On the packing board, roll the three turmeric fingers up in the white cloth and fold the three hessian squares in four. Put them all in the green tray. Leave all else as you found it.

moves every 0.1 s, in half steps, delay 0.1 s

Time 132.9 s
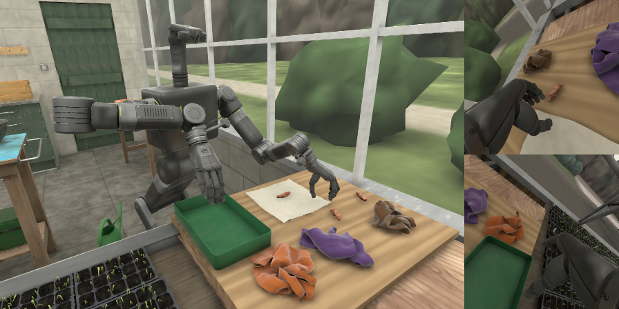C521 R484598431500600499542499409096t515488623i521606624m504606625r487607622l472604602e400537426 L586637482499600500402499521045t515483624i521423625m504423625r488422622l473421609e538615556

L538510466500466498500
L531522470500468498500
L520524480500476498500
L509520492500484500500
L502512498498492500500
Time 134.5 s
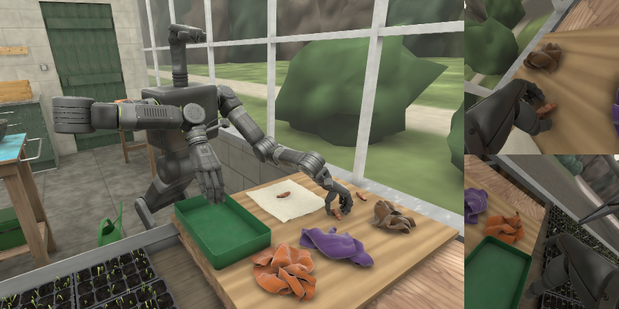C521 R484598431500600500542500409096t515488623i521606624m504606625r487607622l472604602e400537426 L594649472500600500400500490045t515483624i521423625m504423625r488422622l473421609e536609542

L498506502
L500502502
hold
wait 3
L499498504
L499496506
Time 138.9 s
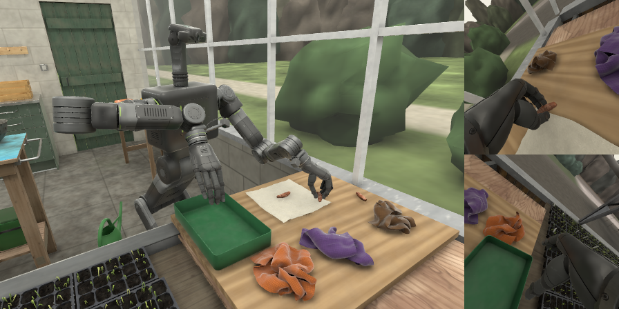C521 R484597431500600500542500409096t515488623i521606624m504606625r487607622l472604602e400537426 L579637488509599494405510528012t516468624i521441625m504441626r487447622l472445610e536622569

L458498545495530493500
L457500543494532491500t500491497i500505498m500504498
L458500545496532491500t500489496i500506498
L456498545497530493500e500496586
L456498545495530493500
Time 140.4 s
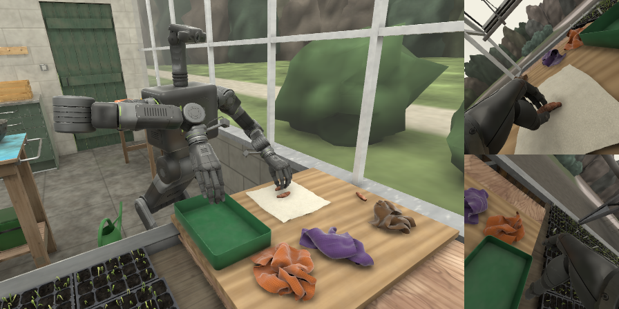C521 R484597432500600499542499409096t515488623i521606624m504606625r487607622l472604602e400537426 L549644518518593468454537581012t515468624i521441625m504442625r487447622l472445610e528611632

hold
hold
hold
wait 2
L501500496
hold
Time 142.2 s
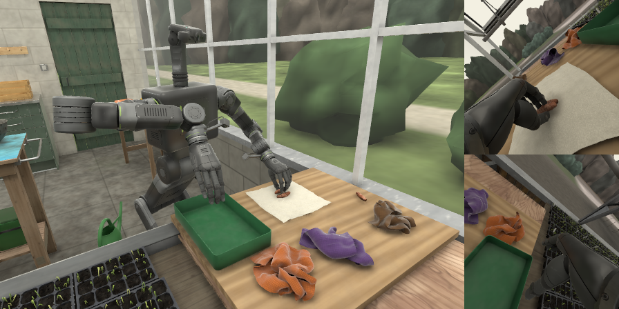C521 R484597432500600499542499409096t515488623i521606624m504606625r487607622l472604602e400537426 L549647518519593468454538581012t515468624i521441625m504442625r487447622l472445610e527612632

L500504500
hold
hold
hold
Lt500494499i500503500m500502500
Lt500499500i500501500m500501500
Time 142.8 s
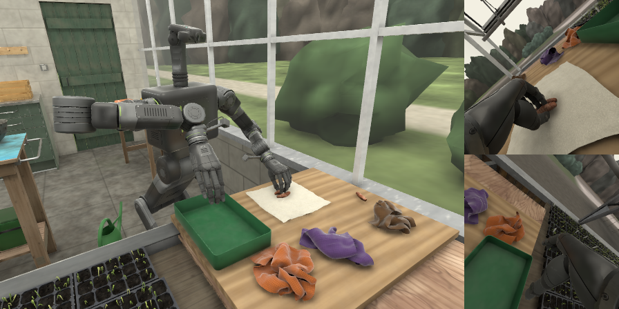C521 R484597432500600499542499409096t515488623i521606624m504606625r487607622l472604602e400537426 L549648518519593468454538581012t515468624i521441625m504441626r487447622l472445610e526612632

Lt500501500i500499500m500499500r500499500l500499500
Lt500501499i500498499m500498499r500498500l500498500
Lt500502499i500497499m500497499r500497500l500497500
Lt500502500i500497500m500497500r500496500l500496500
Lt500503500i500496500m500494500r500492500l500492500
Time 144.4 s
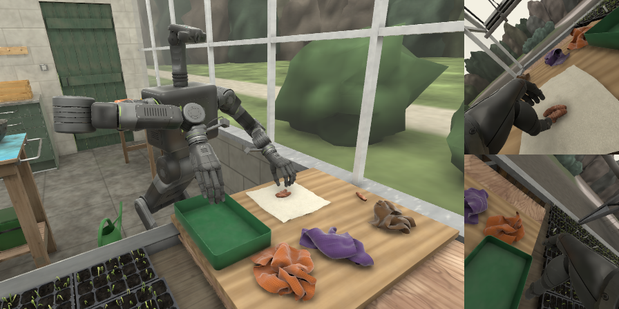C521 R484597432500600499542499409096t515488623i521606624m504606625r487607622l472604602e400537426 L554638518517594472447533578044t515483624i521424625m504423625r487423622l472421610e533610628

L577496485506470509500
L579496487506470509500
L579496487506468509500
L577498485506470509500
L579498485505470507500
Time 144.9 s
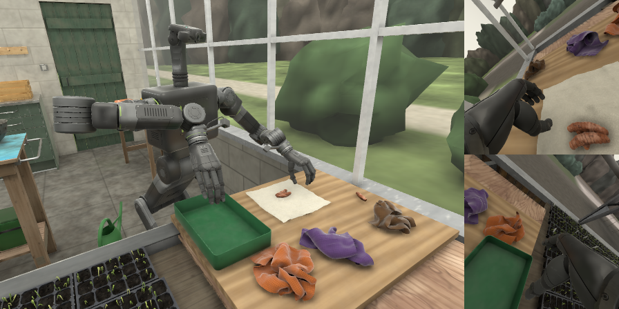C521 R484597432500600499542499409096t515488623i521606624m504606625r487607622l472604602e400537426 L575637514515597482424523561045t515483624i521424625m504423625r487422622l472421610e539615613

L579496487505468507500
L579496487506468509500
L579496487506470509500e528492435
L579498487505470507500
L579498487505470507500
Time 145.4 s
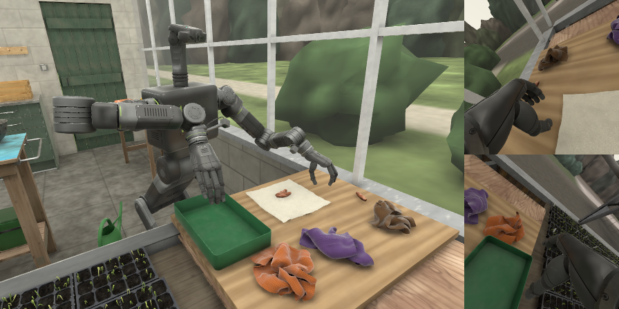C521 R484597432500600499542499409096t515488623i521606624m504606625r487607622l472604602e400537426 L596637511510599491408513538045t515483624i521424625m504423625r487422622l472421610e545615595

L579496487505470507500
L579494487505468507500
L579496487506468509500
L577500487505470507500
L571510488503470506500
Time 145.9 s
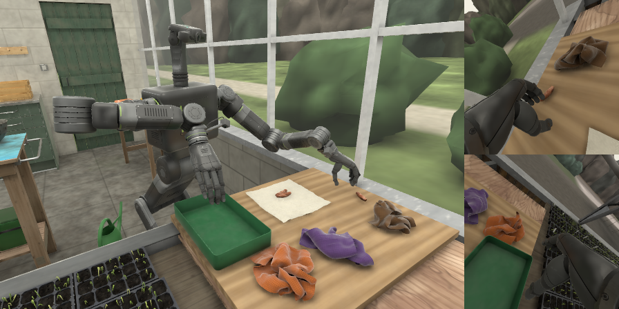C521 R484597432500600499542499409096t515488623i521606624m504606625r487607622l472604602e400537426 L618637507502600498401502510045t515483624i521424625m504423625r487422622l472421610e552608574

L561520488503472504500
L541524492502478500500
L524524495500484498500
L510514498500492498500
hold
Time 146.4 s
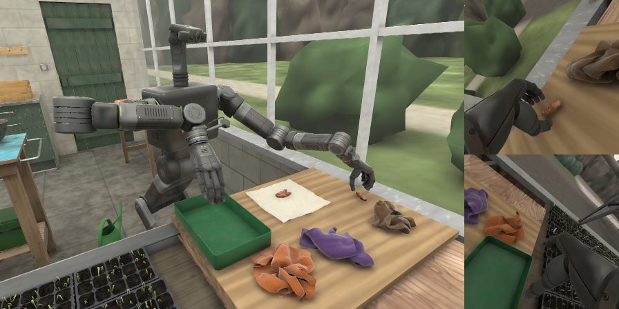C521 R484597431500600499542499409096t515488623i521606624m504606625r487607622l472604602e400537426 L630643505500600500401500489045t515483624i521424625m504423625r487422622l472421610e553602562

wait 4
L498498502
hold
hold
L498498502
hold
L498500502
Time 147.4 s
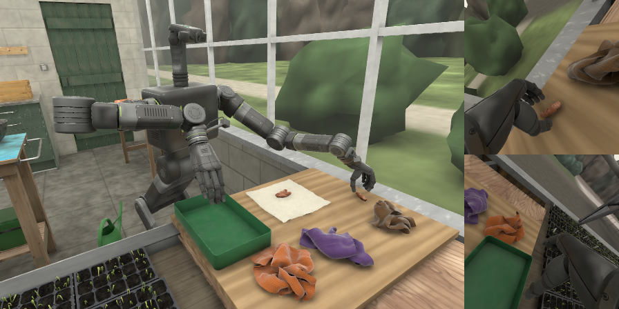C521 R484597432500600499542499409096t515488623i521606624m504606625r487607622l472604602e400537426 L630643505500600500401500489045t515483624i521424625m504423625r487422622l472421610e553602562

L496512501498496500500
L496524499498494500500
L496524499500496500500
L498518498
L498514500500498500500
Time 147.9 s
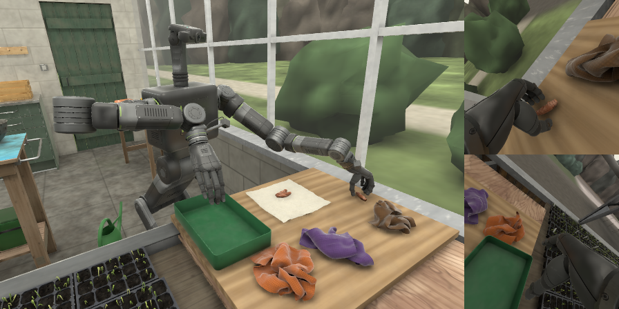C521 R484597431500600499542500409096t515488623i521606624m504606625r487607622l472604602e400537426 L630648505500600500401500486045t515483624i521424625m504423625r487422622l472421610e552603561

L498508502
L498502502
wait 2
Lt500497500i500502500m500503500r500503500l500501500
Lt500494500i500504500m500505500r500505500l500503500
Lr500506500
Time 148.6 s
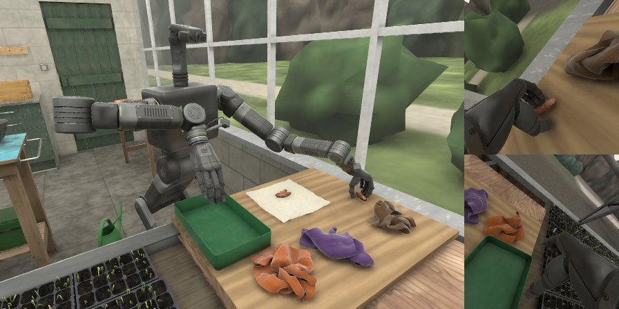C521 R484597432500600499542499409096t515488623i521606624m504606625r487607622l472604602e400537426 L630650505500600500401500485042t515482624i521425625m504424625r487424622l472421610e552604561

Lt500496500i500503500m500505500r500506500l500503500
Lt500497500i500504500m500505500r500506500l500504500
Lt500497500m500505500r500506500
Lt500497500i500503500m500505500r500506500l500504500
Lt500497500i500503500m500505500r500506500l500504500
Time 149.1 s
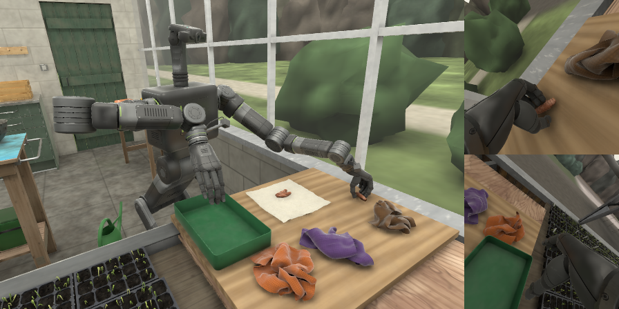C521 R484597432500600499542499409096t515488623i521606624m504606625r487607622l472604602e400537426 L630650505500600500401500485029t515476624i521431625m504432625r487434622l472427610e552604561

Lt500497500i500503500m500505500r500506500l500504500
Lt500497500i500503500m500505500r500506500l500505500
Lt500496500i500503500m500505500r500506500l500506500
Lt499496500i500503500m500505500r500506500l500506500
Lt499496500i500503500m500505500r500506499l501506500
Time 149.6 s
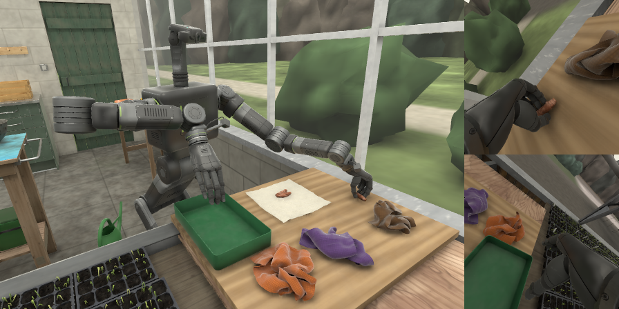C521 R484597432500600499542499409096t515488623i521606624m504606625r487607622l472604602e400537426 L630650505500600500401500485018t516471624i521435625m504440625r487443622l472435610e552603561

Lt500501500i500501500m500505500r500505499l501506500
Lt500498499i500499500m500500499r500498500
Lt500492498i500501500m501500499
Lt500487497i500504499m501501499r500497500
Li500505499m500503499
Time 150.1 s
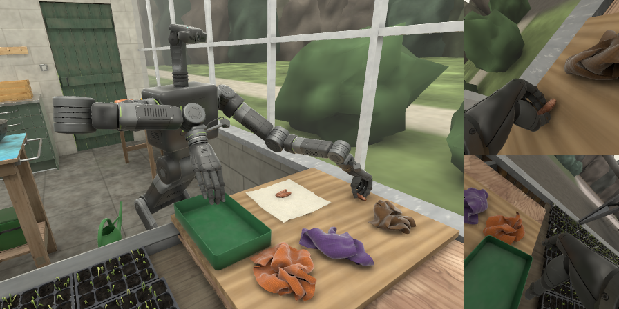C521 R484597431500600499542499409096t515488623i521606624m504606625r487607622l472604602e400537426 L630650505500600500401500485015t516469624i521436625m504442625r487444622l473442610e552603561

Li499506498m500505498r500502499l500501500
Lm500506498
Lt500490497
hold
hold
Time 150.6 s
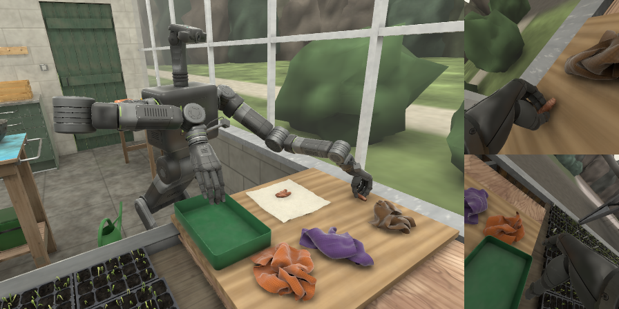C521 R484597431500600499542499409096t515488623i521606624m504606625r487607622l472604602e400537426 L630649505500600500401500485013t515468624i520437625m504443626r487445621l473443610e552603561

L496480501500502500500
L492460502500506500500
L480444504500512500500
L465442507500518500500e508508539
L447458508500526500500
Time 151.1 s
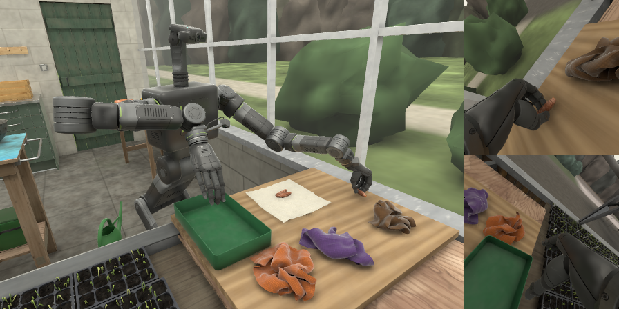C521 R484597431500600500542500409096t515488623i521606624m504606625r487607622l472604602e400537426 L627641505500600500400500492012t516467624i520438624m504442626r487445621l473443610e553605566

L435480511500530500500
L427492512500534500500
L427494510500534502500
L423496511500534502500
L423496511500534500500i501503500m501506497
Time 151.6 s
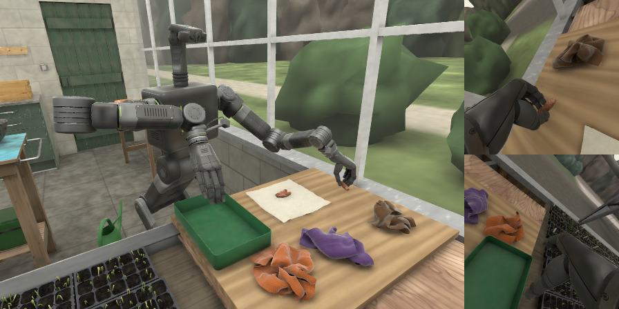C521 R484597432500600499542499409096t515488623i521606624m504606625r487607622l472604602e400537426 L608636507500600500402500521012t516467624i520438624m504442626r487445621l473443610e549612582

L423498511500534500500
L423496511500534502500
L423496511500534502500
L425496511500534500500t498491498m500507497l500501500
L425496511500534500500
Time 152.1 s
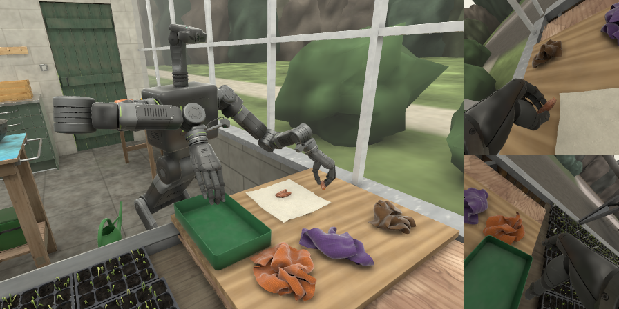C521 R484597432500600499542500409096t515488623i521606624m504606625r487607622l472604602e400537426 L587636510501600500414501551011t516467624i521439625m504442626r487445621l473443610e545615595

L425496511500534502500e496496542
L425496511500534502500
L423496511500534502500
L427496510500534500500
L427500510500534500500
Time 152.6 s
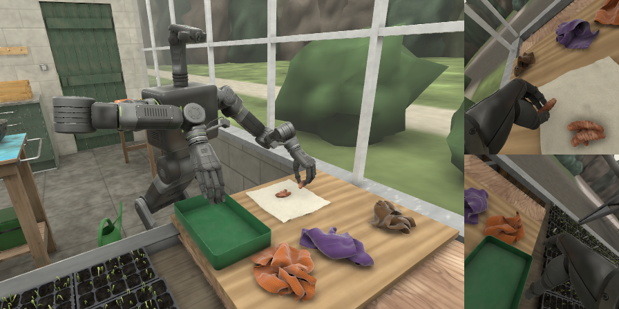C521 R484597432500600499542499409096t515488623i521606624m504606625r487607622l472604602e400537426 L566635512500600500435500576011t516467624i521439625m504443626r487445621l473444610e543615605

L433512511500530502500
L441526510500526502500
L458532506500518500500
L476530505500510500500
L490516502
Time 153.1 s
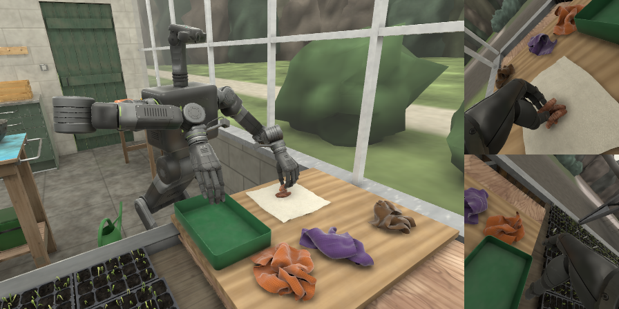C521 R484597432500600499542499409096t515488623i521606624m504606625r487607622l472604602e400537426 L552641514501600500454500589011t516467624i521439625m504443626r487445621l473444610e540615612

L496504501
hold
hold
L502502502497508507500
L505504503494516513500
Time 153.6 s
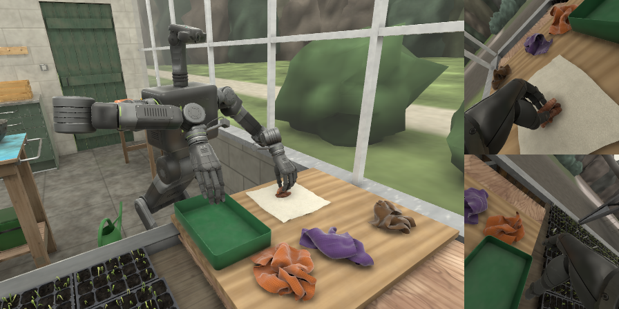C521 R484597432500600499542499409096t515488623i521606624m504606625r487607622l472604602e400537426 L551643514499600499457500590011t516467624i521439625m504443626r487445621l473444610e540615613

L505506507493518516500
L505504505493516516500
L503500504496510509500
hold
hold
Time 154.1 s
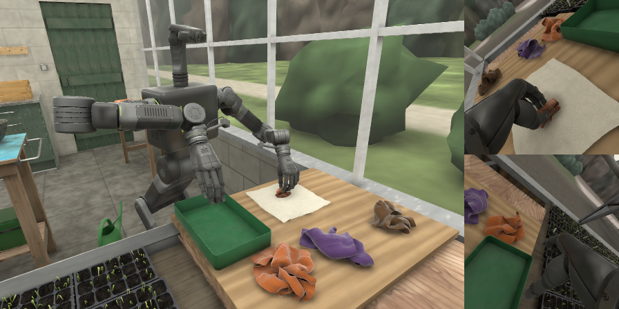C521 R484597432500600499542499409096t515488623i521606624m504606625r487607622l472604602e400537426 L551644515488599496468500595011t516467624i521439625m504443626r487445621l473444610e541611617

hold
L500500500
L500502500
L498504500
L498504500
L498504500
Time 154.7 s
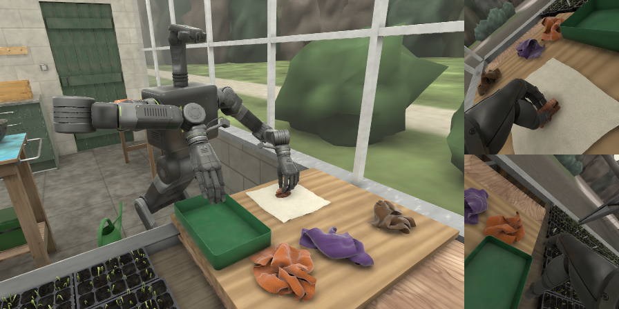C521 R484597432500600499542499409096t515488623i521606624m504606625r487607622l472604602e400537426 L551645515488599496468500595011t516467624i521439625m504443626r487445621l473444610e541611617

L498504500i500503499m500508496r501501500
L500504500
L500502500
L500498500
hold
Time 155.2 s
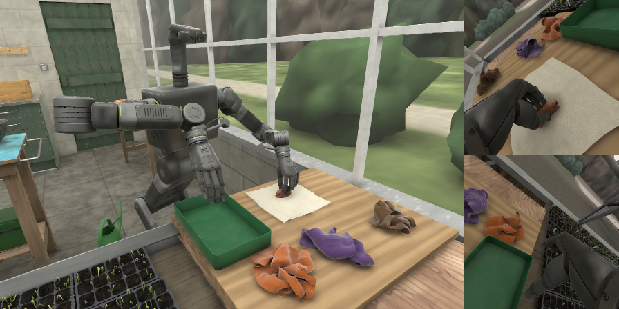C521 R484597432500600499542499409096t515488623i521606624m504606625r487607622l472604602e400537426 L551645515488599496468500595011t515467624i521439625m503443625r488446621l473444610e541612617

hold
hold
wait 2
Li500502500m501506498
Lt499496499i500501500m500502499
Lt500501500i500499500m500499500
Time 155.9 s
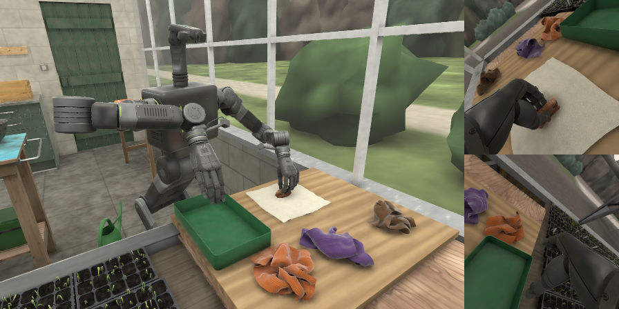C521 R484597432500600499542499409096t515488623i521606624m504606625r487607622l472604602e400537426 L551645515488599496468500595011t515467624i521439625m504443626r488446621l473444610e541612617

Lr500499500l500499500
Lt500502500i500498500m500498500r500497500l500497500
Lt500502500i500497500m500498500r500496500l500496500
Lt500504500i500494500m500495500r500494500l500494500
Lt500504500i500493501m500491500r500491500l500490500
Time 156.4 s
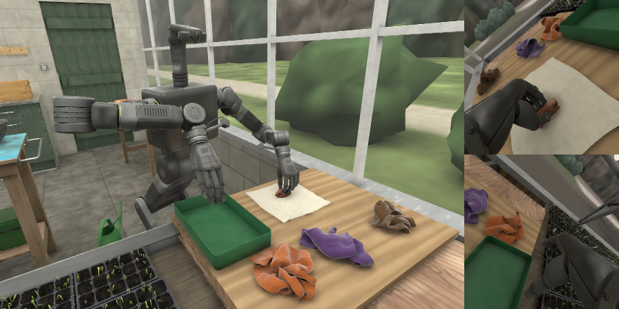C521 R484597432500600499542499409096t515488623i521606624m504606625r487607622l472604602e400537426 L551645515488599496468500595019t515471625i521435625m503440625r488442621l473439610e541612617

Lm500493500r500491500l500491500
Li500499500
Li500502500m501499500
Lr499499500
hold
hold
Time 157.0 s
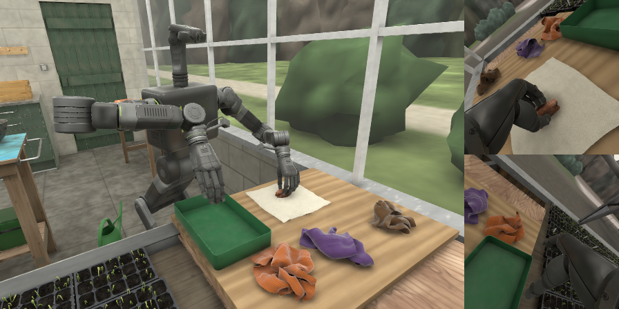C521 R484597432500600499542499409096t515488623i521606624m504606625r487607622l472604602e400537426 L551645515488599496468500595026t515474625i521433626m504433625r487432621l473430610e541612617

R507504517500496500500t500504501i500496501m500496500r500496500l500497502 L500492502t500504500i500496500m500496500r500496500l500496500
R515510536500490500500t500510501i500490501m500490500r500490500l500493504 L499484504
R525516554500484500500t500511501i500488501m500488500r500488500l500491504 L501474504502500498500
R531520567500480500500t500513500i500488500m500488500r500488500l501491504 L501468506501500496500
R533522575500478500500t500512500i500489500m500488500r500488500l501492503 L502466508
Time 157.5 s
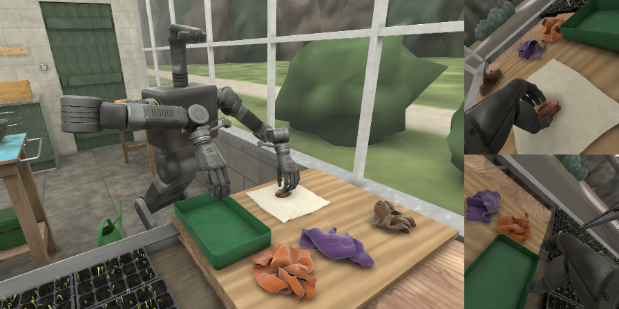C521 R489601442500600499552499414077t515501624i521592626m504593625r488593622l472595607e408537425 L551640516490599497468500595034t515478625i521429626m504429625r487429621l473426610e542610617

R533524577500478500500t500512500i500489500m500488500r500488500l500491502 L502468510502500498500
R533524575502480500500t500513500i500489500m500488500r500488500l500488501e570496505 L503474514
R531526575502484500500t500511500i500489500m500488500r500488500l500487500 L505482517502502498500
R529528576500490500500t500510500i500494500m500490500r500494500l500489500 L509488523501502496500
R527530576500494500500t500502500i500494500m500495500r500495500l500495500 L511494526501502496500
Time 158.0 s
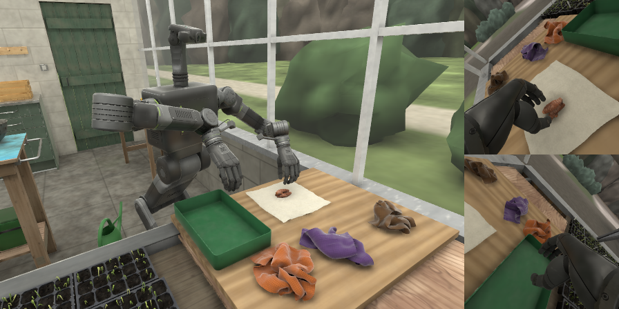C521 R497608463500600500565500424041t515519624i521575626m504574625r488575622l473576609e429538427 L553635520493600498468500595034t515478625i521429626m504429625r487429621l473426610e544606620

R527530574500496500500t500502500m500497500r500497500l500498500 L512500528500504498500
R526530572500496500500t500501500r500497500l500499500 L512502530502504498500
R527532574500496500500t501510498i500495499m500497499 L514504532501504496500
R527532574500496500500t500501500i500499500m500499500 L514504532
R526530572500496498500t500499500i500501500 L514504532502502498500
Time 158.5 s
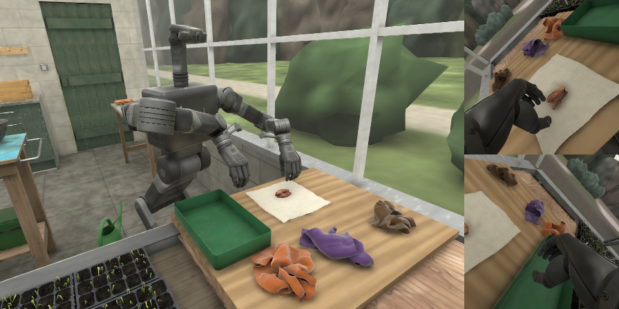C521 R505617484499600500568500426029t516525624i521569625m504570625r488572622l472574609e454544436 L557636529495600498471500596034t515478625i521429626m504429625r487429621l473426610e544598630

R524530573502496498500m500501500 L512504532501504496500
R525530575502496500500m500501500 L512504530501504496500
R525530575 L512504530
R526530572500496500500 L512506530502502498500
R526534570e552560557 L512508528501504496500
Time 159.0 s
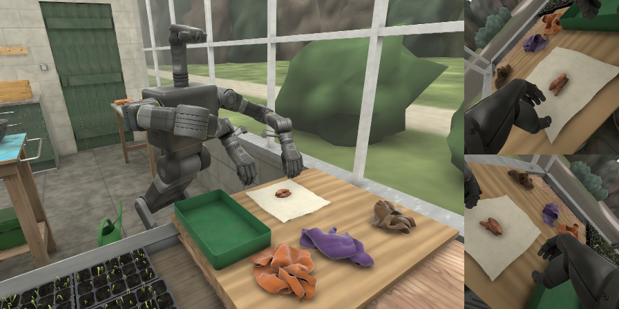C521 R513626504500600500570500429034t515522624i521571625m504571625r488572622l472574609e473552451 L561637538498600499474500597034t515478625i521429626m504429625r487429621l473426610e543588638

R526542568500496500500e538592550 L511512526
R524550559e523604544 L509516525502502498500
R520564541e505610538 L504526520
R516570528e489610529 L499534515
R511558516e484588521 L495530507
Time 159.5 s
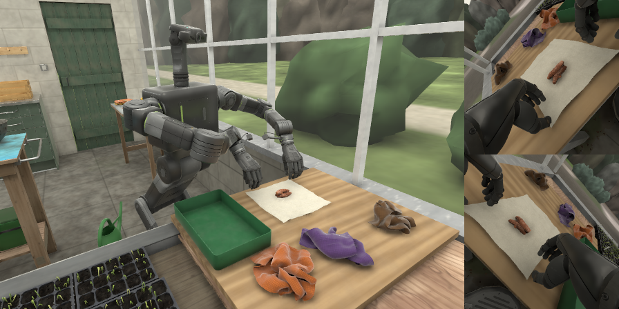C521 R519641519499600500571500430034t515522624i521571625m504571625r488572622l472574609e477580462 L563644544500600500476500597034t515478625i521429626m504429625r487429621l473426610e541584642

R508538509e485560515 L496518503
R503518504e491530508 L498508500
hold
hold
hold
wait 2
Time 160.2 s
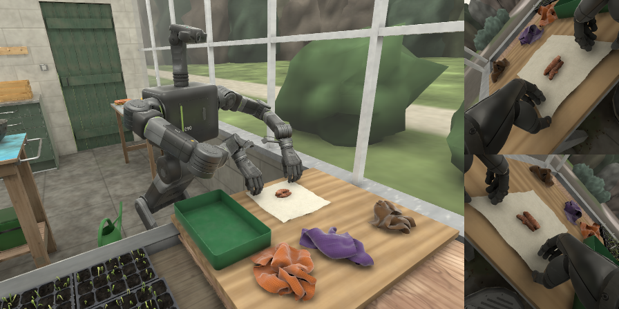C521 R520647520500600500571500430034t515522624i521571625m504571625r488572622l472574609e475588464 L563647545500600500476500597034t515478625i521429626m504429625r487429621l473426610e540585642

R497498496 L497498496
hold
R500498498 L499498496
hold
hold
R500502498500498500500e496510501 L498502498
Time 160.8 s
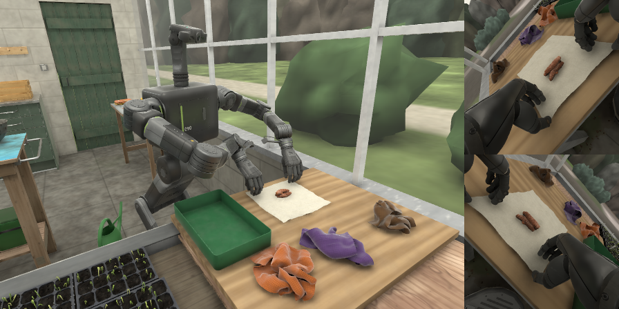C521 R520647520500600500571500430034t515522624i521571625m504571625r488572622l472574609e475588464 L563647544500600500476500597034t515478625i521429626m504429625r487429621l473426610e540586642

R500506498e492518500 L498506498
R499510496e490520500 L500508498500502500500
R499508496e490518502 L500508498
R500504498 L499504496
hold
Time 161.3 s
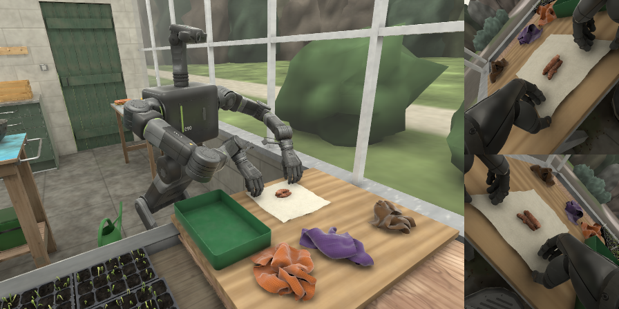C521 R520649520500600500572500431034t515522624i521571625m504571625r488572622l472574609e473592464 L563649544500600500477500597034t515478625i521429626m504429625r487429621l473426610e539587642

hold
hold
R498500498 L498500500
R498502498 L498502500
R500504498 L500504498
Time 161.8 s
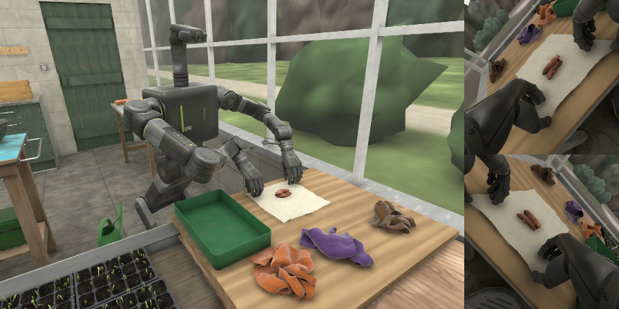C521 R520649520500600500572500430034t515522624i521571625m504571625r488572622l472574609e473592464 L563649544500600500477500597034t515478625i521429626m504429625r487429621l473426610e539587642

R500504498 L500504498
R498504498 L500504498
R498504500
R498506498 L500504498
R498504498
